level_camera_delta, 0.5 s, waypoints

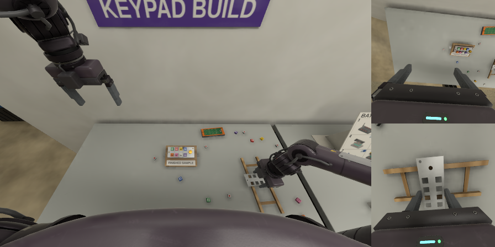R 363 651 168, -1 100 0, 8 0 -100, 57. L -276 263 302, 0 100 0, 100 0 0, 110. Base. Head 0 51. Camera 695, 0 78 62, 100 0 0

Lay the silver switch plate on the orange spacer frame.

R390484649499499500497 L499500501500500500500 B500500500
